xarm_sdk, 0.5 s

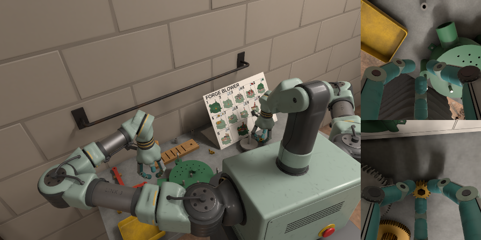R 526 -311 20, -1 7 -100, -37 -93 -6, 18, tips 0 -17 146, 16 9 146, -14 8 146. L 363 292 199, 0 0 -100, 98 -21 0, 19, tips 0 17 146, 15 -9 147, -15 -9 146. Base. Camera -255 320 876, 78 -20 -59, -32 -94 -10
right.set_servo_cartesian([525.7, -311.5, 19.7, -176.5, 2.2, -21.9])
right.set_gripper_position(110)
right.move_thumb(0.0, -17.0, 146.3)
right.move_index(15.7, 9.1, 146.4)
right.move_middle(-14.3, 8.1, 146.2)
left.set_servo_cartesian([363.3, 292.2, 198.6, -179.9, -0.2, 77.7])
left.set_gripper_position(114)
left.move_thumb(0.0, 17.5, 146.3)
left.move_index(15.3, -8.7, 146.8)
left.move_middle(-15.1, -8.7, 146.4)
base.move(0.0, 0.0, 0.0)

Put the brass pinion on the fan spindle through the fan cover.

right.set_servo_cartesian([525.1, -311.3, 38.3, -176.5, 2.2, -21.9])
right.set_gripper_position(7)
right.move_thumb(0.0, -8.6, 142.8)
right.move_index(5.3, 2.8, 140.4)
right.move_middle(-4.3, 2.7, 140.6)
left.set_servo_cartesian([363.3, 292.2, 198.6, -179.9, -0.1, 77.7])
left.set_gripper_position(115)
left.move_thumb(0.0, 17.7, 146.1)
left.move_index(14.7, -8.5, 146.0)
left.move_middle(-15.0, -9.0, 146.0)
